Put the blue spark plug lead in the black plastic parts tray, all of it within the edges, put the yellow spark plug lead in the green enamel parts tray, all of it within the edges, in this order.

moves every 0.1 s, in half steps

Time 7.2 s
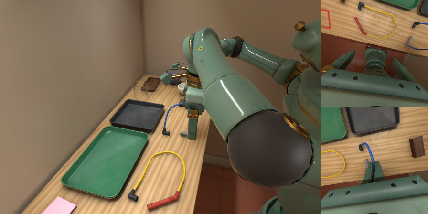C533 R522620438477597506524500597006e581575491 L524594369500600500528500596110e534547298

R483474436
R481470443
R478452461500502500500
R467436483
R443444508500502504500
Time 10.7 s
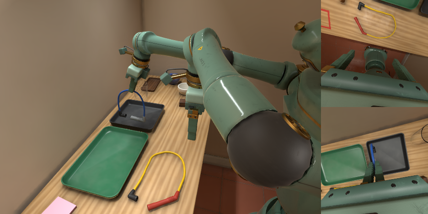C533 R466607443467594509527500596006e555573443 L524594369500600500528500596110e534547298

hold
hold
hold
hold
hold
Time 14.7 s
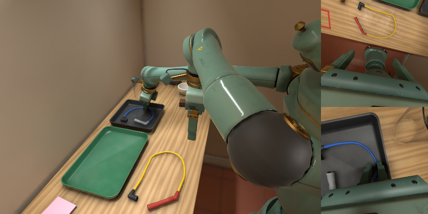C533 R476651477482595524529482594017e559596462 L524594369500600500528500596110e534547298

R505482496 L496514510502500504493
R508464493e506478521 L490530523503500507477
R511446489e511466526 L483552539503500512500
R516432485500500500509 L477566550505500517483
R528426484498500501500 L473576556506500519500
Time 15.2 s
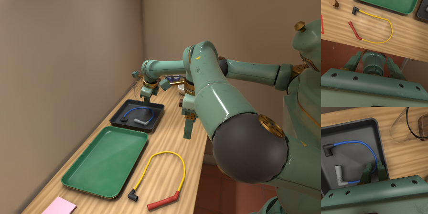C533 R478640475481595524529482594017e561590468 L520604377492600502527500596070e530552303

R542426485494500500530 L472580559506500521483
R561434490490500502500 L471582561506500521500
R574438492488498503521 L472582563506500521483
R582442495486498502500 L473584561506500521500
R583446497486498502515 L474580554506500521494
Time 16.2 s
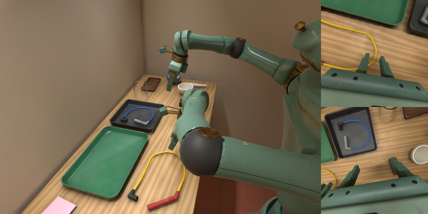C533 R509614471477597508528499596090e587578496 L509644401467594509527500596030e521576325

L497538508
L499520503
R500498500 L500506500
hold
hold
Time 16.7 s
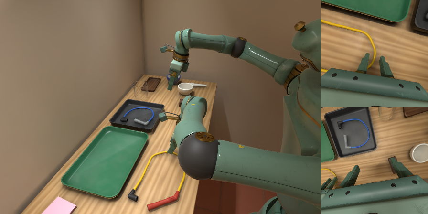C533 R510614471477597507528500596090e587578496 L509649402467594509527500596030e521580326

hold
hold
L502498499
L502496499
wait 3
L502502499
L502506499
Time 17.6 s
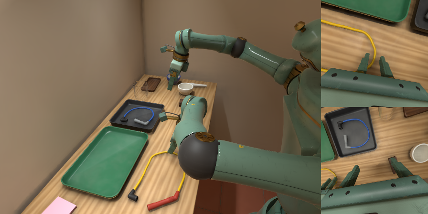C533 R510614471477597507528500596090e587578496 L509649402467594509527500596030e521580326

L502510499
L502510499
L502510499
L500510500
L500510500
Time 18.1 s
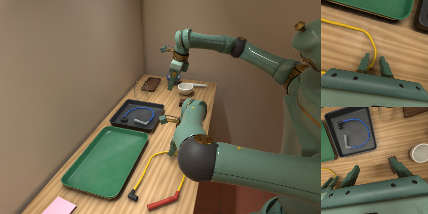C533 R510614471477597507528500596090e587578496 L509652402467594509527500596030e520582326

L502510499
L502512499
L502512499
L500510500
L502498499
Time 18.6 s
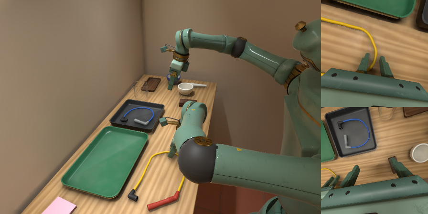C533 R510613471477597507528500596090e587578496 L509654402467594509527500596030e520583327

hold
hold
hold
hold
L500500500
L500500500500500500470
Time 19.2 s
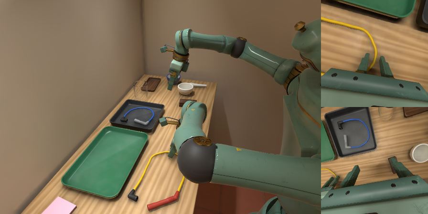C533 R510614471477597507528500596090e587578496 L509654402467594509527500596030e520583327

L500498500
hold
hold
hold
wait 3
L501478497
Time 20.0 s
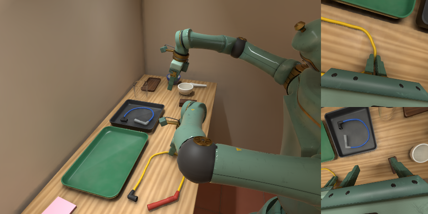C533 R510614471477597507528500596090e587578496 L509654402467594509527500596007e520583327

L500454494
L500426489
L498406484
L495394476
L491392467
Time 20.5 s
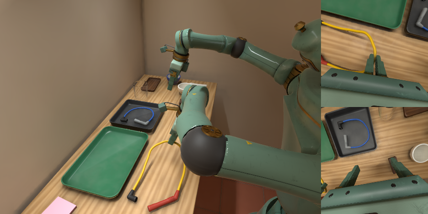C533 R510614471477597507528500596090e587578496 L508634398467594510527500596007e522571321

L488396455
L487402447
L485410437
L481416428
L480422419
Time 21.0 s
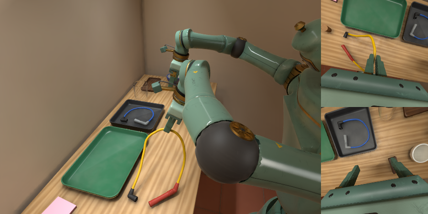C533 R510614471477597507528500596090e587578496 L504610384467594510527500596007e527558306

L480432418
L481448421
L481462426
L482472430
L483478431
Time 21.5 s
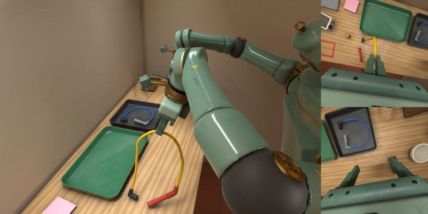C533 R510614471477597507528500596090e587578496 L498597364467594510528500596007e532556289

L483482431
L482484434
L484474440
L486456450
L489432468
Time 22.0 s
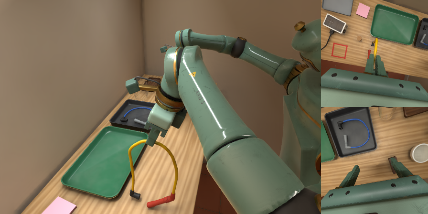C533 R510614471477597507528500596090e587578496 L493590348467594510528500596007e537557277

L482420488501500502500
L455432507500500506500
L422456521502500510500
L399482528503500512500
L392498531503500514500
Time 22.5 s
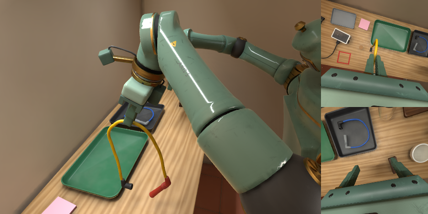C533 R510614471477597507528500596090e587578496 L478576350463592511528500596007e534553287

L392504531505500517500
L394504530505498517500
L403504526502498516500
L413502525502500514500
L428502520503500512500
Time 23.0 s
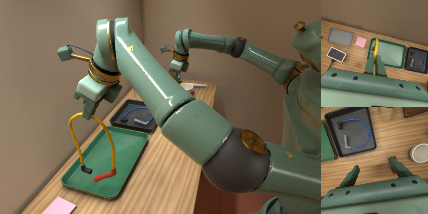C533 R510614471477597507528500596090e587578496 L452577358453587513527500596007e527558305

L442502517502500510500
L455500512501500508500
L469500508
L484500504
hold
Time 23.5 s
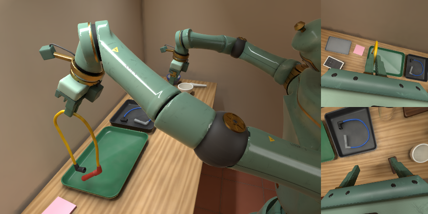C533 R510614471477597507528500596090e587578496 L442578361450585514528500596007e525560316

L500498500501500502500
hold
hold
hold
hold
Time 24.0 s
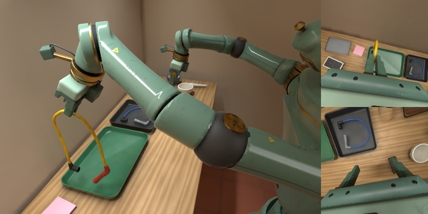C533 R510614471477597507528500596090e587578496 L441578361449585515528500596007e525560316

hold
hold
hold
hold
hold
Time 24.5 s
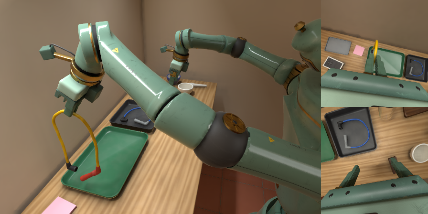C533 R510614471477597507528500596090e587578496 L441578361449585515528500596007e525560316

hold
hold
hold
hold
hold
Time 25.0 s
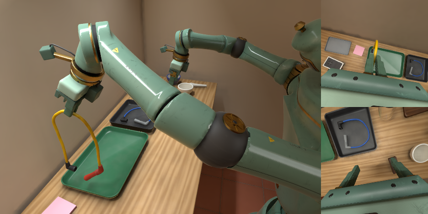C533 R510614471477597507528500596090e587578496 L441578361449585515528500596007e525560316

hold
hold
hold
hold
hold
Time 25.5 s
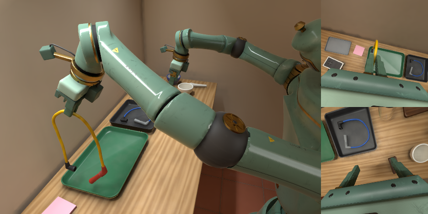C533 R510614471477597507528500596090e587578496 L441578361449585515528500596007e525560316

hold
hold
hold
hold
hold
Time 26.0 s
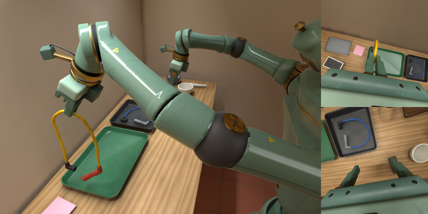C533 R510614471477597507528500596090e587578496 L441578361449585515528500596007e525560316

hold
hold
hold
hold
hold
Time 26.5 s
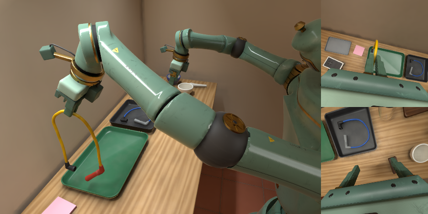C533 R510614471477597507528500596090e587578496 L441578361449585515528500596007e525560316

hold
hold
hold
hold
hold
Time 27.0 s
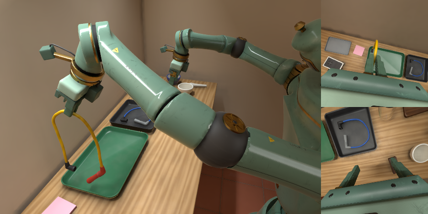C533 R510614471477597507528500596090e587578496 L441578361449585515528500596007e525560316

hold
hold
hold
hold
hold
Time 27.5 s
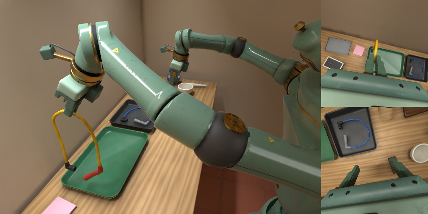C533 R510614471477597507528500596090e587578496 L441578361449585515528500596007e525560316

hold
hold
hold
hold
hold
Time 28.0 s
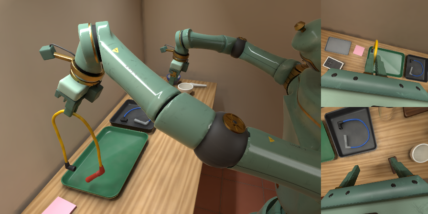C533 R510614471477597507528500596090e587578496 L441578361449585515528500596007e525560316

hold
hold
hold
hold
hold
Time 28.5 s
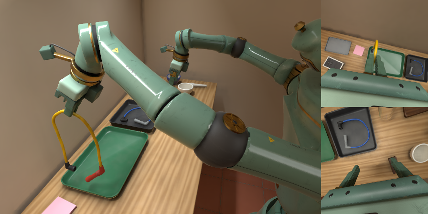C533 R510614471477597507528500596090e587578496 L441578361449585515528500596007e525560316

hold
hold
hold
hold
hold
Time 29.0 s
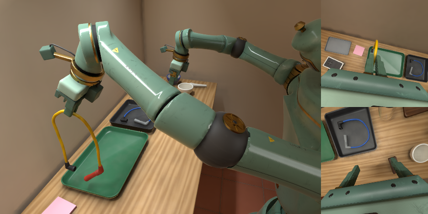C533 R510614471477597507528500596090e587578496 L441578361449585515528500596007e525560316

hold
hold
hold
hold
hold
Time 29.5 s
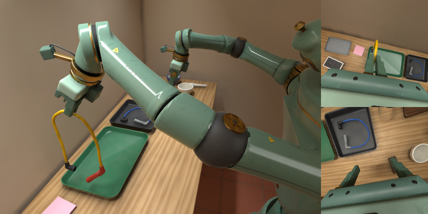C533 R510614471477597507528500596090e587578496 L441578361449585515528500596007e525560316

hold
hold
hold
hold
hold
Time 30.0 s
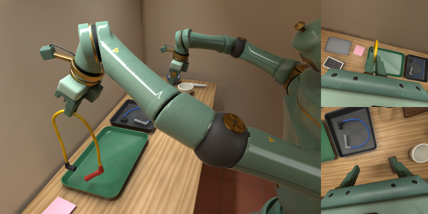C533 R510614471477597507528500596090e587578496 L441578361449585515528500596007e525560316

hold
hold
hold
L502502499
L503518501
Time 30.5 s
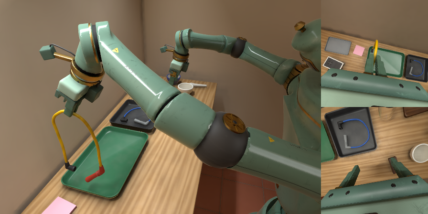C533 R510614471477597507528500596090e587578496 L441578361449585515528500596007e525560316

L503534503
L504546509
L508550520
L515542548503500497500
L522526575505500496500
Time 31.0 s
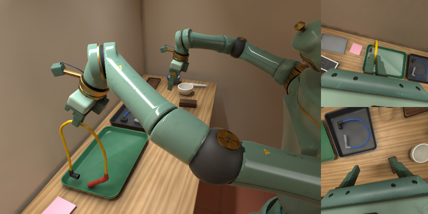C533 R510614471477597507528500596090e587578496 L443589366450585515527499596007e523565313

L526520591505502496500
L527522593505502496500
L526528591504502494500
L525536589506502493500
L524544585506504493500
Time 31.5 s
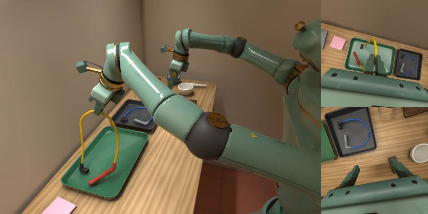C533 R510614471477597507528500596090e587578496 L449596388454587519528494596007e523568329

L523552579506504493500e505522554
L522560575506502493500e508524551
L520566570507502495500e504530548
L517574564507502495500
L516578556506502493500
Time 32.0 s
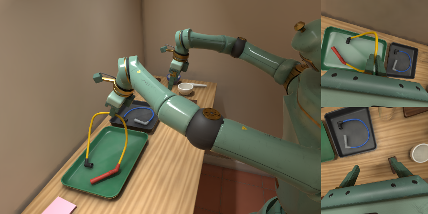C533 R510614471477597507528500596090e587578496 L455614410461589525530487594007e525576343

L515584548504502494500
L512584540503500497500
L508576529502500499500
L506568521
L505562513
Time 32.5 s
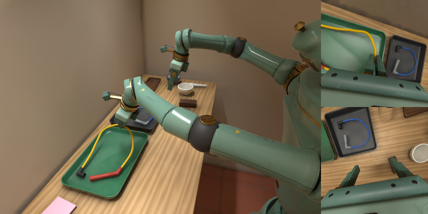C533 R510614471477597507528500596090e587578496 L458635419464589527530484594007e528587352

L504558509
L503556507502500499500
L504552505
L503540501
L501526502501500502510
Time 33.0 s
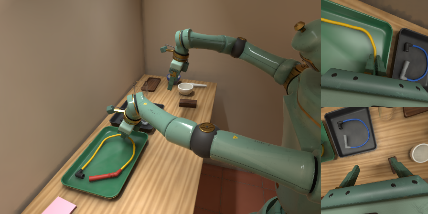C533 R510614471477597507528500596090e587578496 L459649421464589528530483594007e530595354

L501514502
hold
L502498499
hold
hold
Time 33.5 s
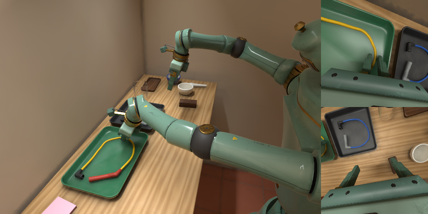C533 R510614471477597507528500596090e587578496 L459652421464589528530483594017e530596355

hold
L507482495
L515464490e473472455
L522444480
L532430472499500498512
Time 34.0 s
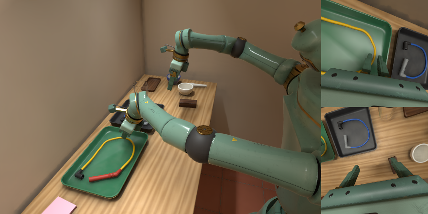C533 R510614471477597507528500596090e587578496 L461647420463589528530483594017e526591346

L539426463497500499500
L543430452496500500520
L545436436492498501500
L550442426487498501520
L552444421487498501500e501442422
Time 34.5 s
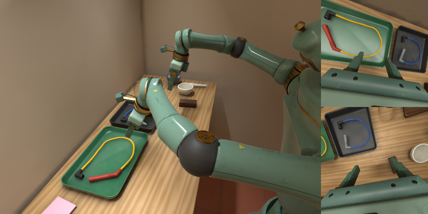C533 R510614471477597507528500596090e587578496 L472628405461589523530489595068e521578326

L552446421487496501515
L547450425487496501500
L542456433487498501507
L532466450491498499500
L523478467493498499500
